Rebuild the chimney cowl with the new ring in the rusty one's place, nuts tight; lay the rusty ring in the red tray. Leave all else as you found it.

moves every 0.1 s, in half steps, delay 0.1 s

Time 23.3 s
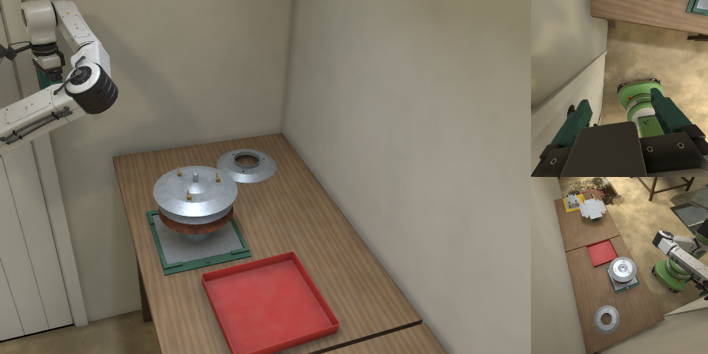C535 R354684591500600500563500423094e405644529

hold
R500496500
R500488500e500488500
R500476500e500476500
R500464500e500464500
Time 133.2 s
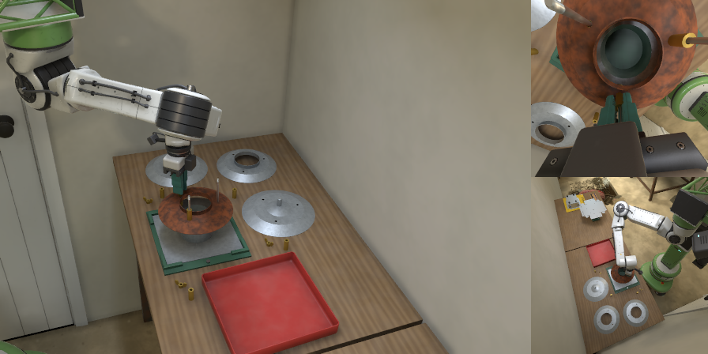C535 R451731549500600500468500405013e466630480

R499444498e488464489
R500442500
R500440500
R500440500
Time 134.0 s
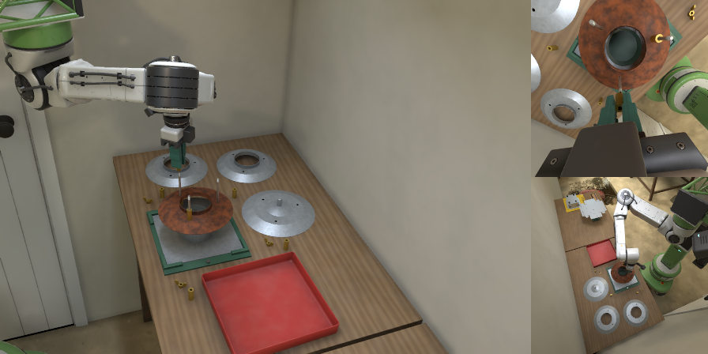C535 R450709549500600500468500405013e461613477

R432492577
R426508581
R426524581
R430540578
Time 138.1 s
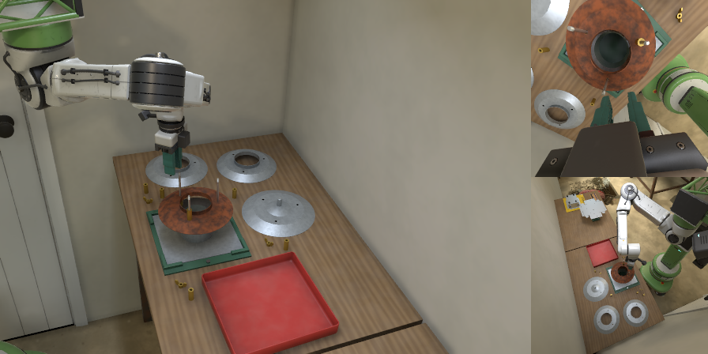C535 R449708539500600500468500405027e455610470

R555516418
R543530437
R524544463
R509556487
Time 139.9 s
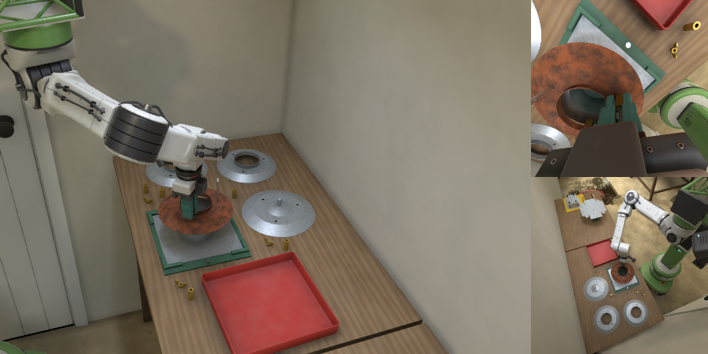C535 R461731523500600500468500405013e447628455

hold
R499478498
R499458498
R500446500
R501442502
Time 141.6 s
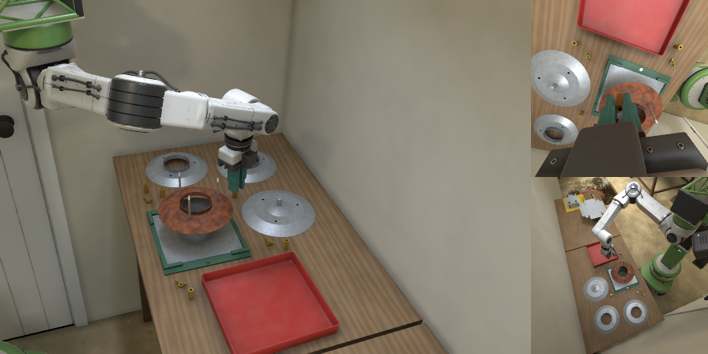C535 R492705520499600500438499421013e448614459

R575570494499536498500
R561586494499536498500
R544598495499534498500
R530604497499532498500
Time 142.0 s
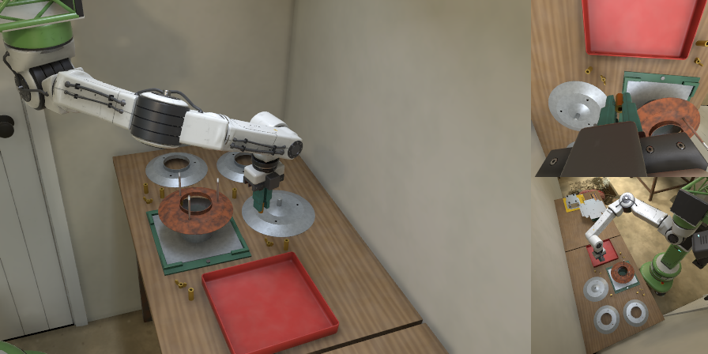C535 R509719519499600500420499440013e456626466

R518608499499528498500
R510608499499524498500
R504596499499518498500
R500582500500512500500
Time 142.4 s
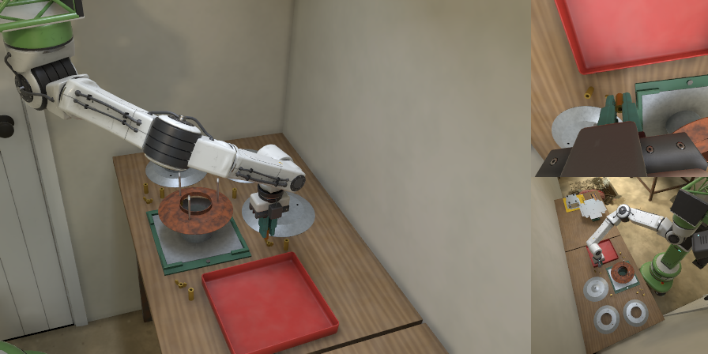C535 R514744519500600500408499460013e461641471

R498568501
R498556501
R500536500
R499518498499500498514
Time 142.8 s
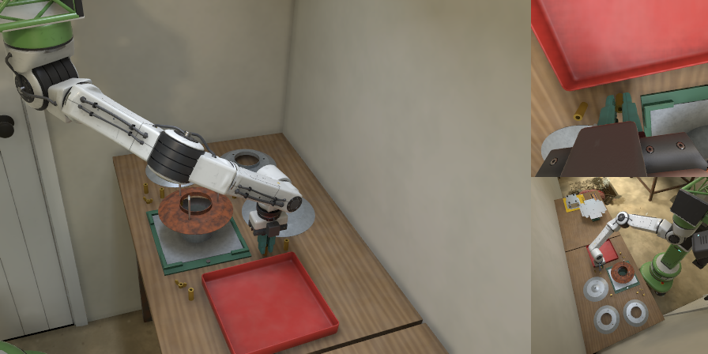C535 R514758519499600500407499463013e462652475

R498506501
R498502501
hold
hold
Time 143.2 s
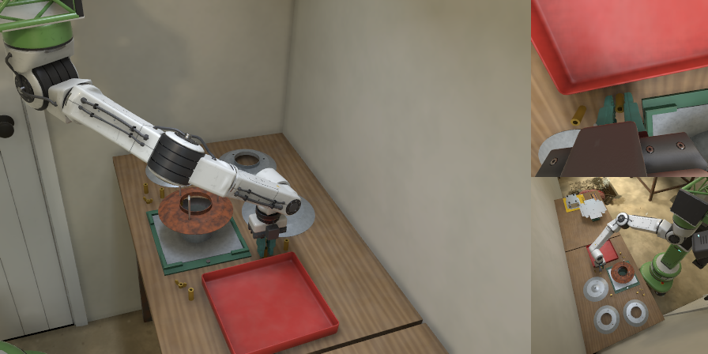C535 R514759519500600500407500463022e462654475

hold
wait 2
R500474500
R500446500502500499495
R500418500502492499500
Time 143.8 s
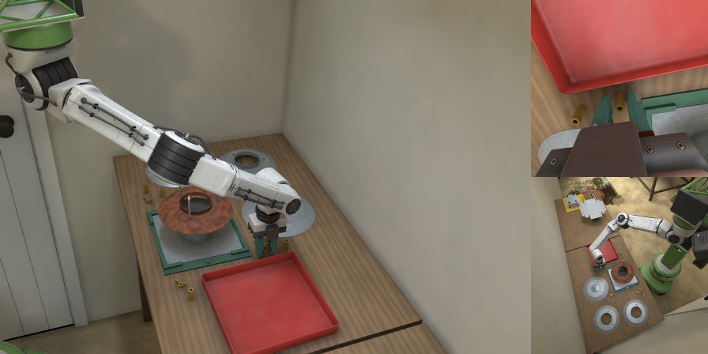C535 R514759519500600500407500463027e461653475

R496402501500482500500
R494390506500472500500
R486390509501468502500
R477394513501466502500
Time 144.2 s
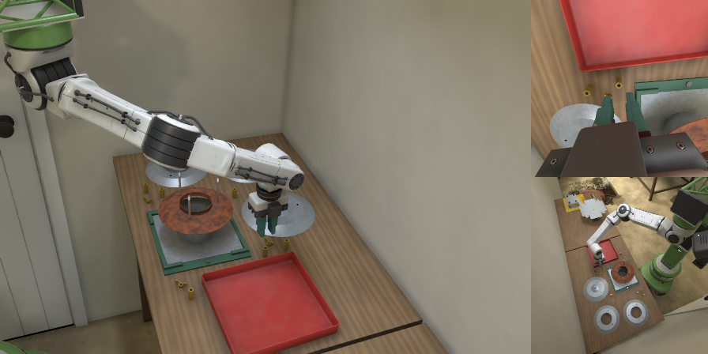C535 R513738519501600500412501452022e460639470

R467400521500464500500
R456414528498462501500
R446430535499462502500
R434450543501462502500
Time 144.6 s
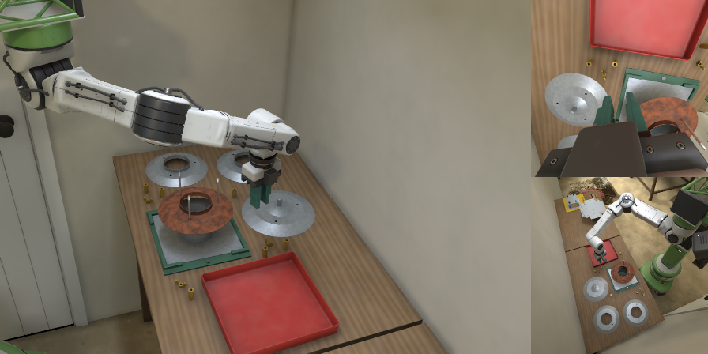C535 R506716523501600500428500431022e457624466

R422466551500462500500
R413484556500464500500
R407494560501464502500
R404500561501464502500
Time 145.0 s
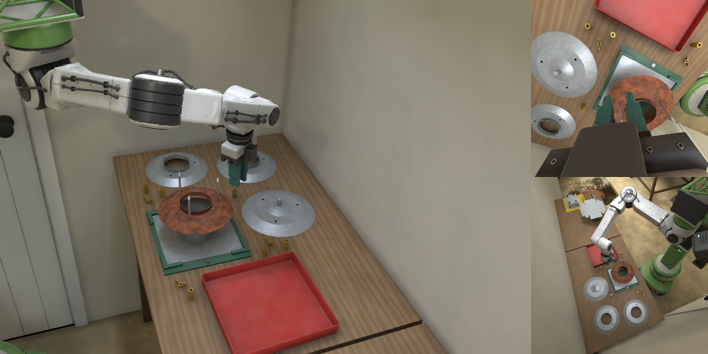C535 R492709532501600500447500415022e455616467

R406502562500464500500
R416514555500466500500
R432526544501470502500
R460542525501480502500
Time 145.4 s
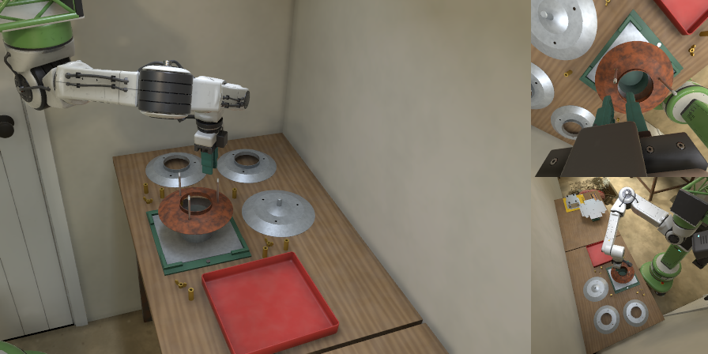C535 R472709545501600500472500404022e459615473

R484550509500490500500
R498556501500496500500
R501554502
R500554500
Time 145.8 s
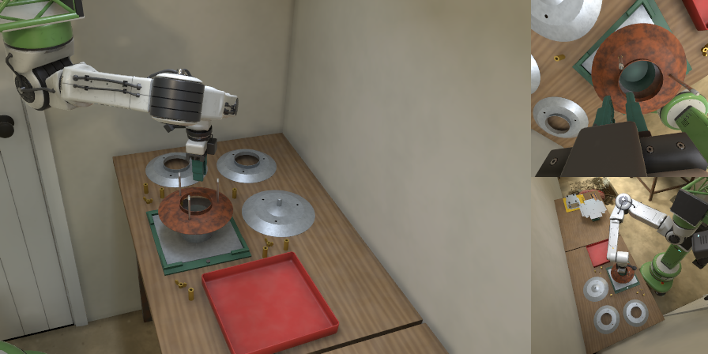C535 R465720549500600500485500401022e463621477

R499554498
R500550500
R500542500
R500524500
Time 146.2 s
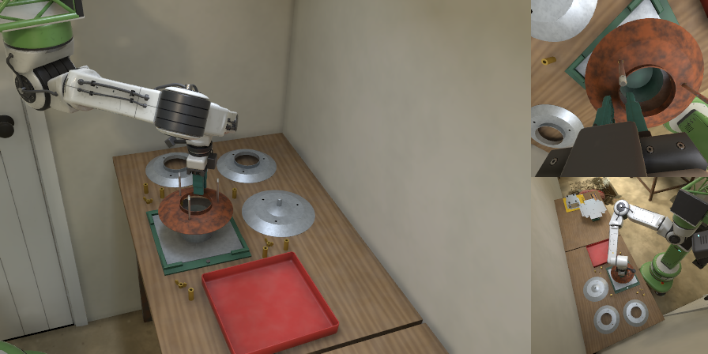C535 R465732549500600500485500401022e465630479

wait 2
R500498500500500500478
hold
R500500500
hold
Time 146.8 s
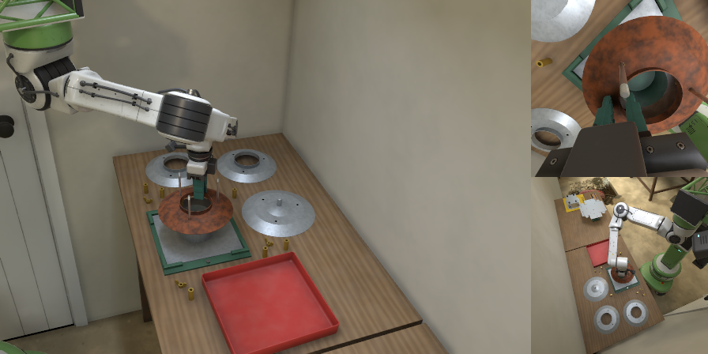C535 R465735549500600500485500401022e466632480

hold
hold
hold
hold
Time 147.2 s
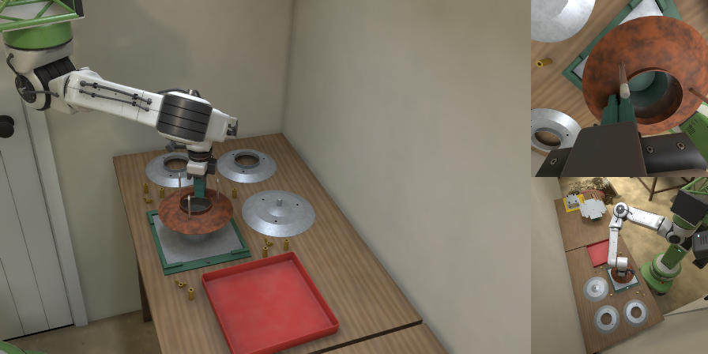C535 R465735549500600500485500401006e466632480

hold
hold
R500480500
R500458500
R500444500
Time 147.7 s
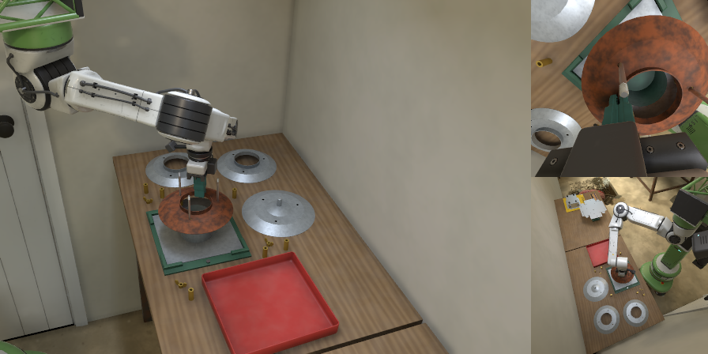C535 R465734549500600500484500401003e466631479

R500442500
R500440500
R500440500
R500442500
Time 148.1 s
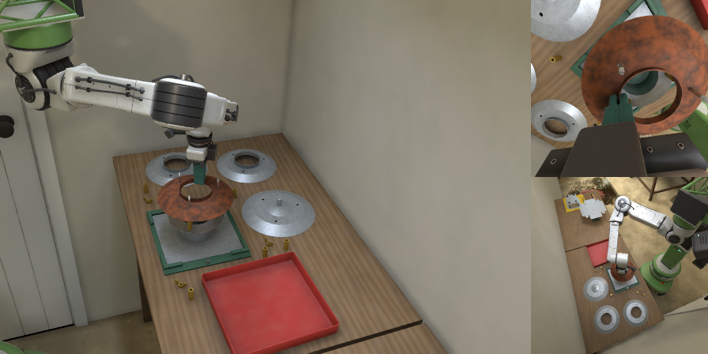C535 R465722549500600500484500401004e464622478

R501442498
R510444486
R522448470
R540464446
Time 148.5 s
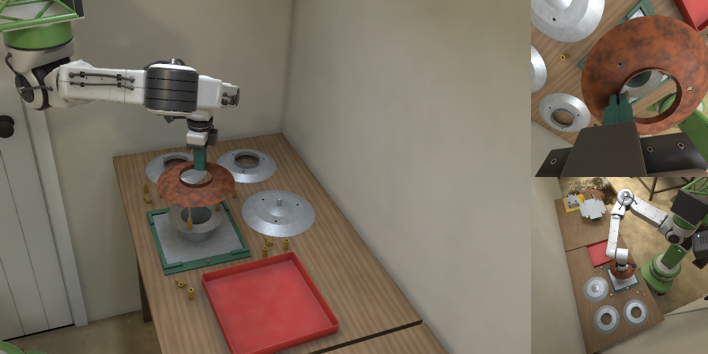C535 R466709548500600500485500401003e460614475

R556482424
R564494416
R564498414
R564498414
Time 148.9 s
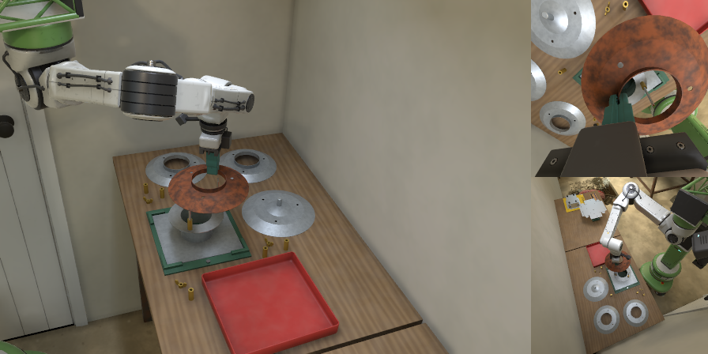C535 R477705534500600501485501401003e451612463

R564498414
R564498416
R564500416
R564498416
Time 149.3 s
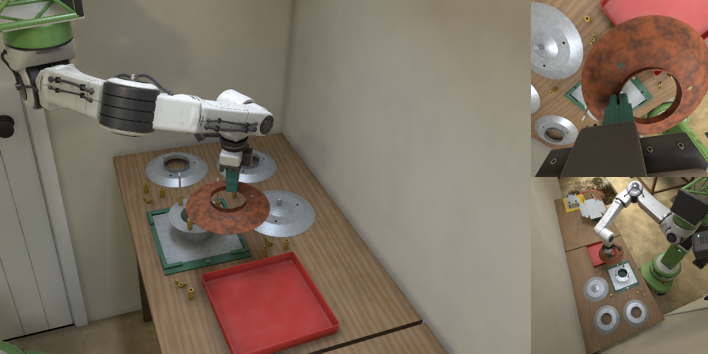C535 R489705518500600500485500401003e444615455

R564500416
R564504416
R564512416
R561524419
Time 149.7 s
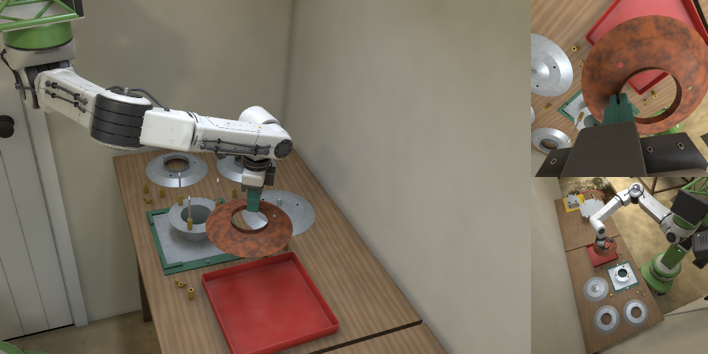C535 R505705498500600501485501401003e442620452

R558536422
R554552429
R548568439
R537582451
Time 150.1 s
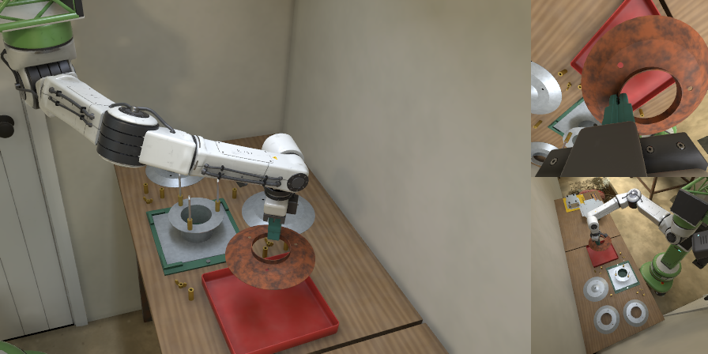C535 R516711483500600501485501401003e445629452

R529592464
R520596475
R512594486
R506576494
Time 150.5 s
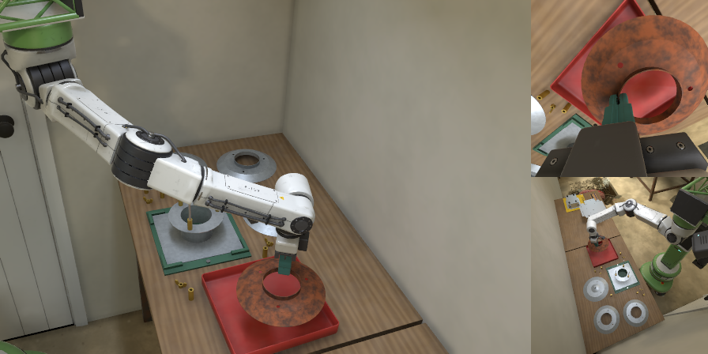C535 R524730473500600501485501401003e449644456

R502554499
R500526500
R501506502
hold
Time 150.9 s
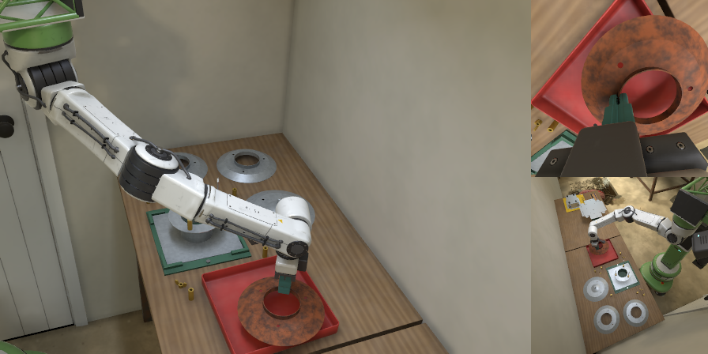C535 R525745471500600500485500401003e450653460

hold
hold
hold
R491502517
R482506537
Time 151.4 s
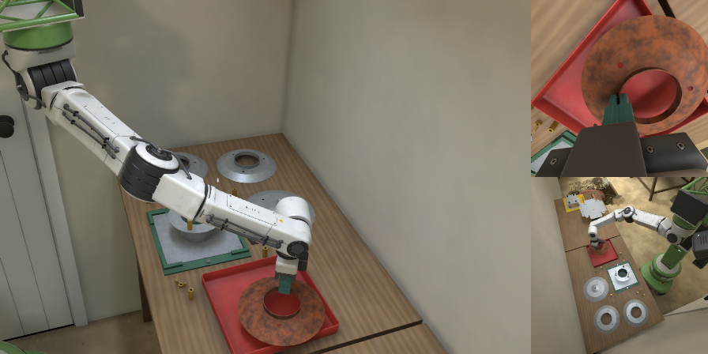C535 R525745472500600500484500401003e451653460

R475510549498500501500
R475512549
R481524535
R491536517
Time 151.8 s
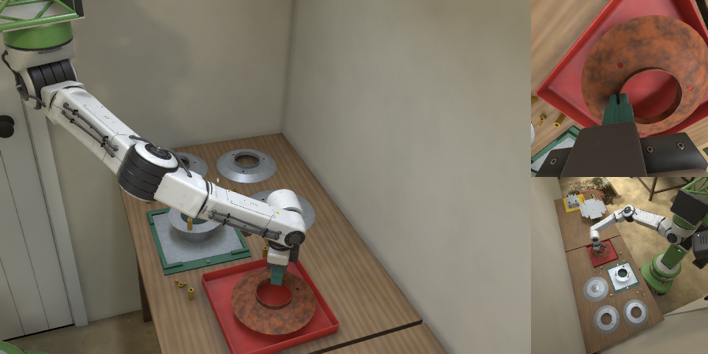C535 R520748482500600500484500401003e450652459

R497538505
R501530502
R500522500
R499518498500500500519
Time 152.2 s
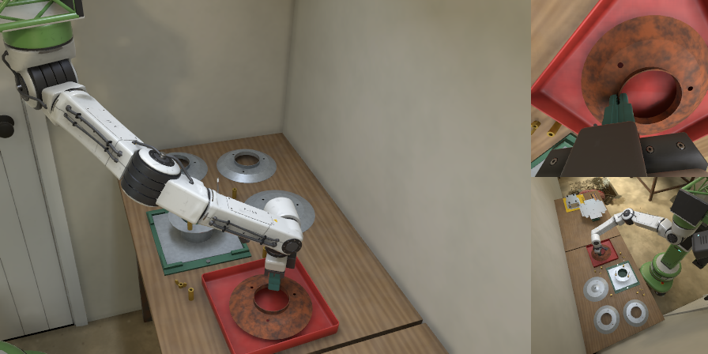C535 R520756483500600500485500401003e451656461

R499508498
R500502500
hold
hold
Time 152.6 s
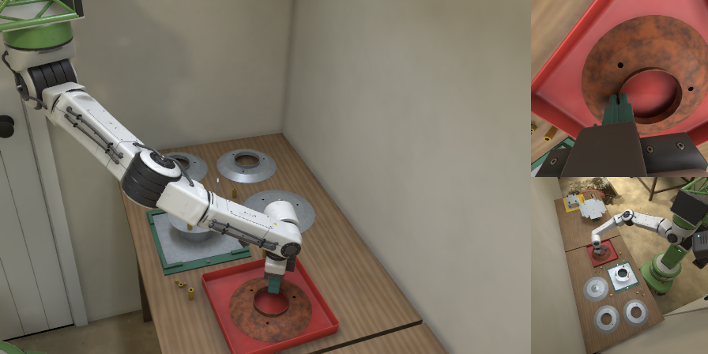C535 R520757483500600500485500401007e451658462

hold
hold
hold
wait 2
R500474500
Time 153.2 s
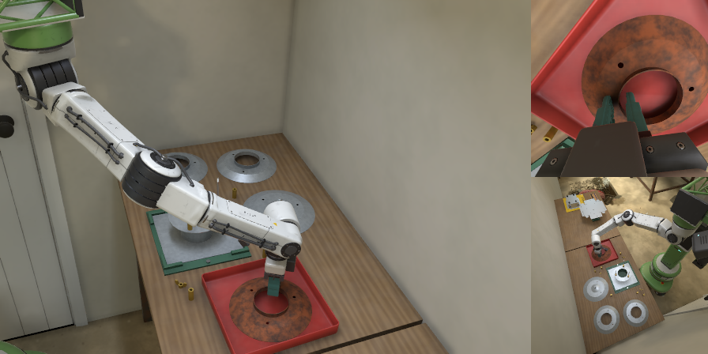C535 R520758483500600500485500401022e451658462

R500446500
R499416502500506500500
R496400507500510500500
R497390518500514500500
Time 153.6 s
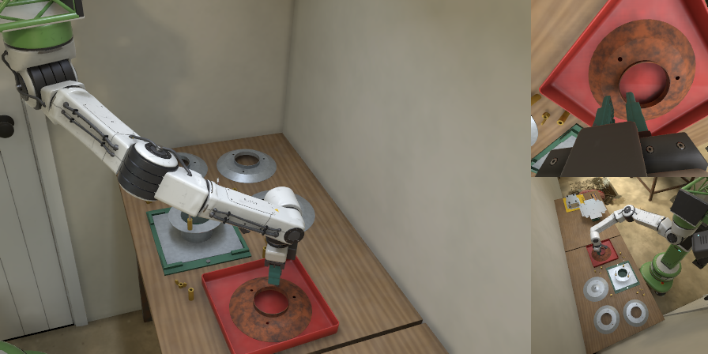C535 R519744483500600500482500402022e450651459

R494390529500516500500
R491398547501518502500
R487408560501520502500
R484422576500520500500
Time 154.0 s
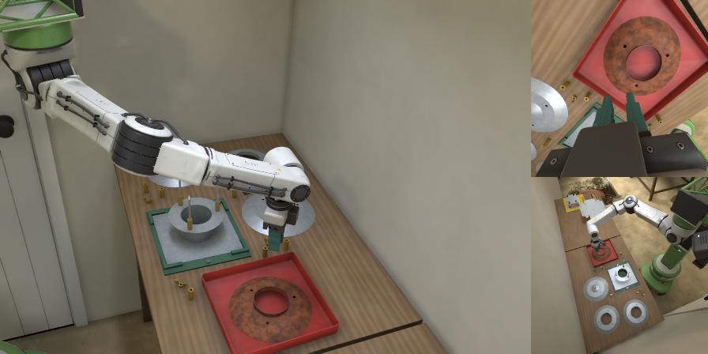C535 R518722491500600500470500405022e449635456

R479436590500520500500
R478456601501518502500e525458534
R478472607501518502500
R477484610500518500500
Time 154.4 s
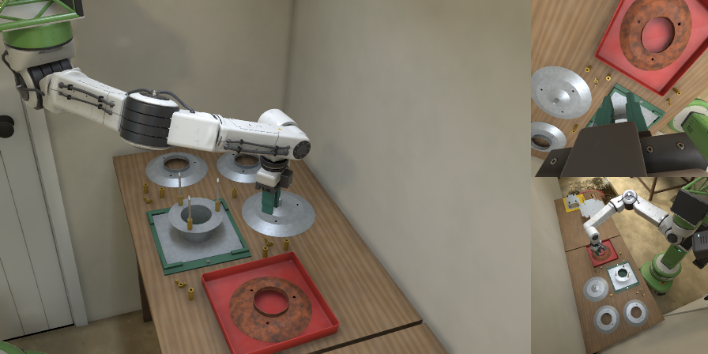C535 R514711508500600500458500409022e452624461

R475492610502516499500
R475498610502516499500
R476500612500516500500
R476500612500516500500
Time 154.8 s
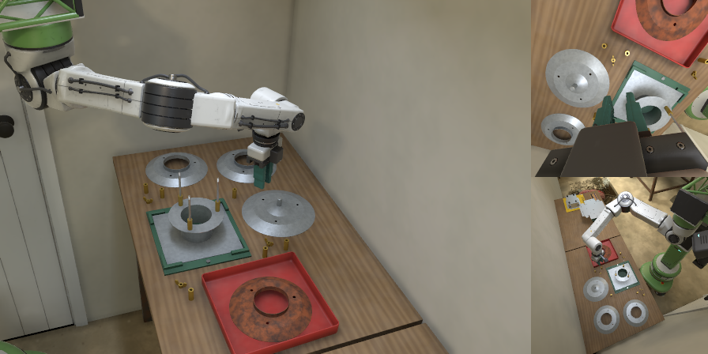C535 R508709534500600500445500416022e460621472

R478498611500516500500
R477498610500516500500
R475500610500516500500
R475500610502516499500
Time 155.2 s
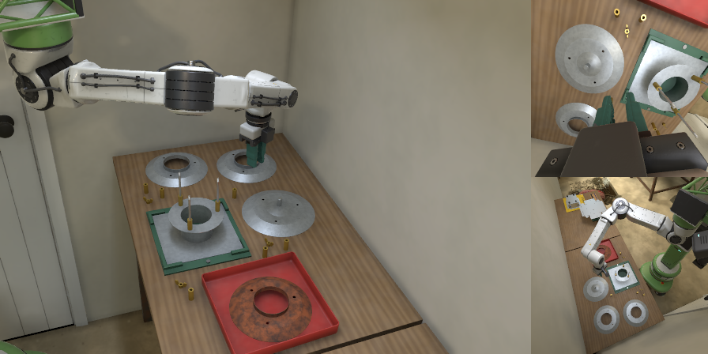C535 R503708556500600499437499422022e468620488

R476500612502516499500
R476498612500516500500
R475500610500516500500
R475502610502516499500
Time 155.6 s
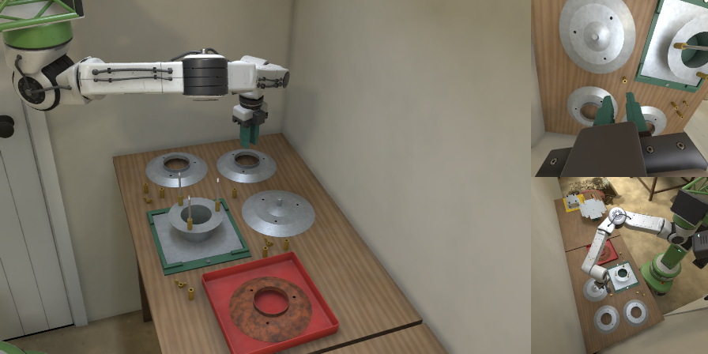C535 R498709580500600499428500431022e473622506

R475508610502516499500
R477518610500516500500
R478530605500518500500
R477548597500520500500
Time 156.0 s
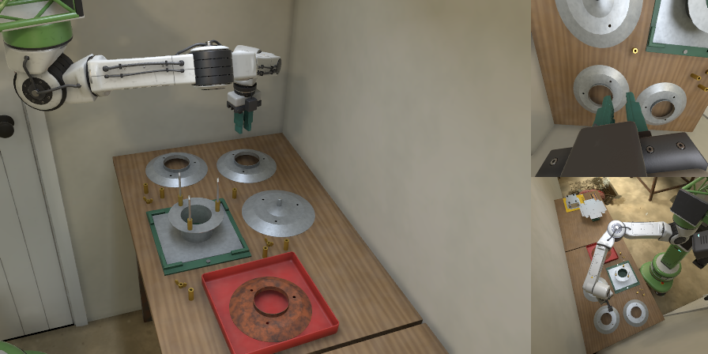C535 R492711606500600500419499441022e475625528

R480564586502520499500
R484582572502518499500
R488594556501518498500
R493602538499516498500
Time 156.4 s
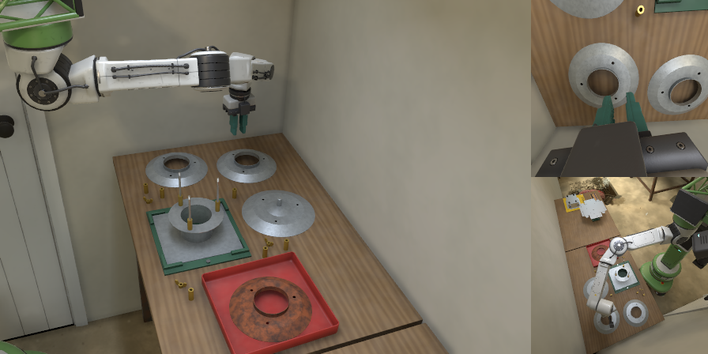C535 R488726624499600500411499454022e472636547

R497602524500514500500
R499584509502512499500
R499558502502508499500
R500528500
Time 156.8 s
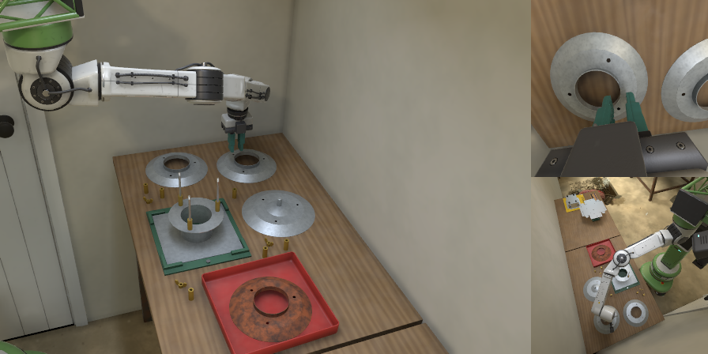C535 R487746628499600500407499463022e468651556

R500510500
hold
hold
hold
hold
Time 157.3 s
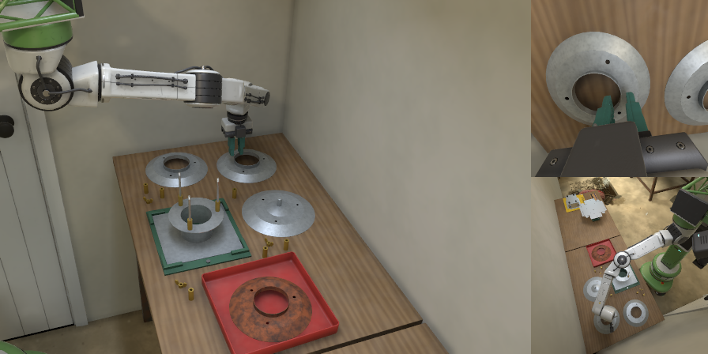C535 R487748628500600500407500463022e467654557

hold
R500498500
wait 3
R498512499
R498526499499502498500
R498534499
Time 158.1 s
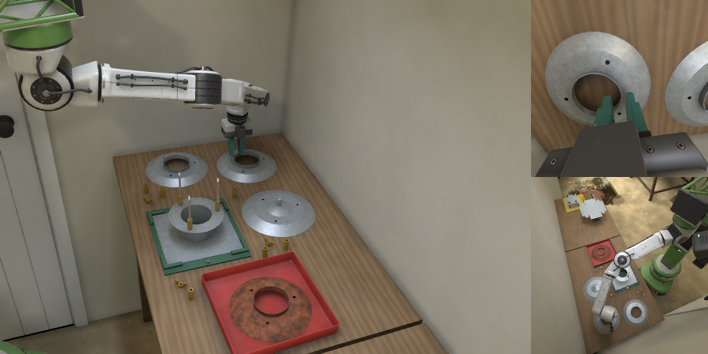C535 R487749628500600500407500463022e467654557

R498534499500500500500
R499530498
R500526500
R500516500
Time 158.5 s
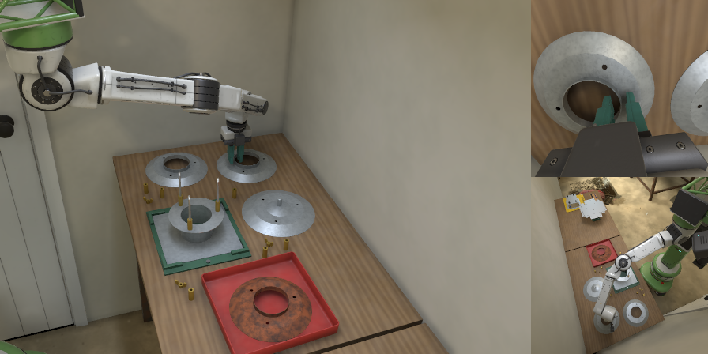C535 R487757628500600500407500464022e465659559

hold
hold
R499498498500500500478
hold
hold
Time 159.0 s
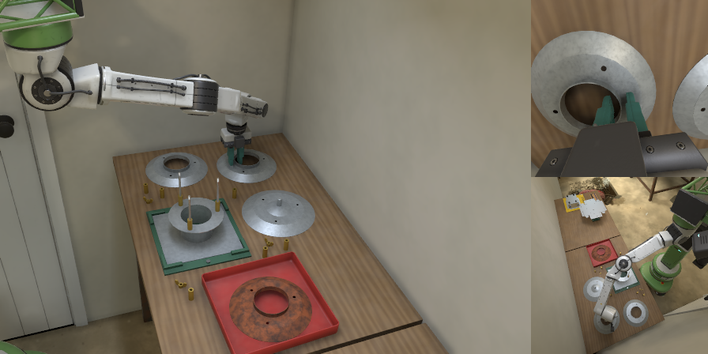C535 R487758628500600500407500464022e464660559

hold
hold
hold
hold
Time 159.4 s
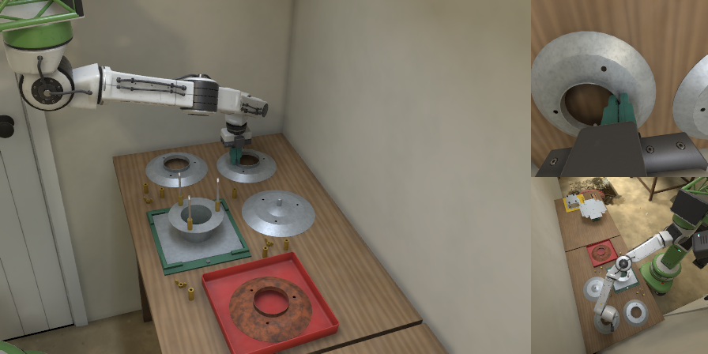C535 R487758628500600500407500464006e464660559

hold
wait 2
R500476500
R501448502
R501420502
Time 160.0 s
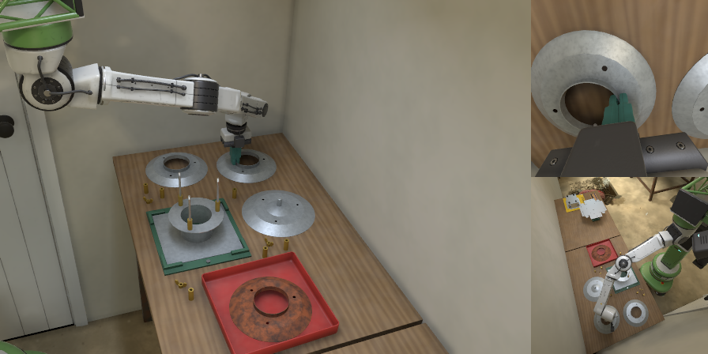C535 R487757628500600500407499464003e465659559

R498404499e522424483
R498392492e522418477
R495388483
R489392472
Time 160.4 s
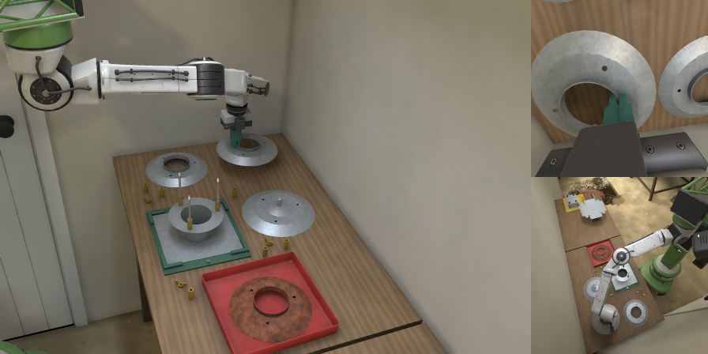C535 R486738627500600500407500464003e469645554

R486396460
R479406444
R474418428500498500500
R469434418
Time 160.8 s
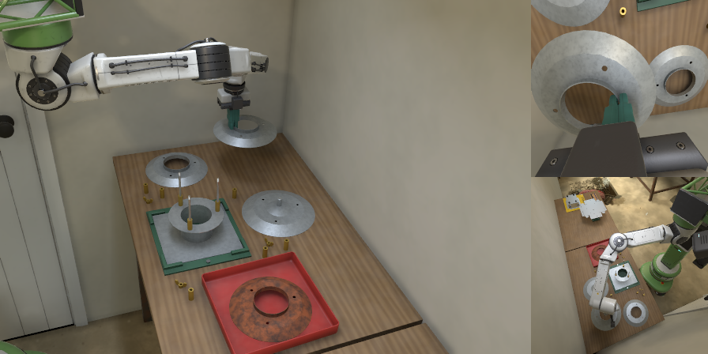C535 R483716619500600500407500464003e473628543

R466450408
R463468400
R462480397
R462490395
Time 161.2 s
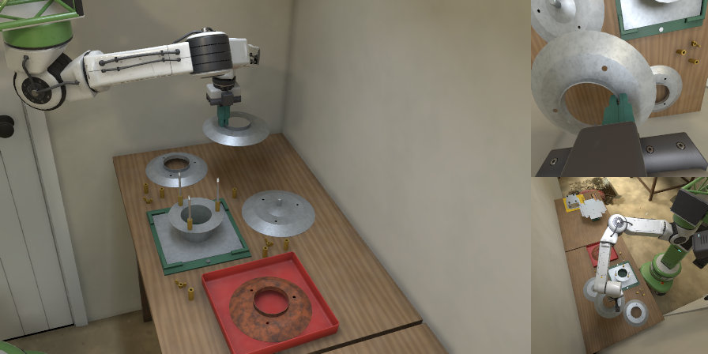C535 R476705600500600500407500463003e473616523

R462496395
R460498395
R460498395e472484402
R462498395e468500395
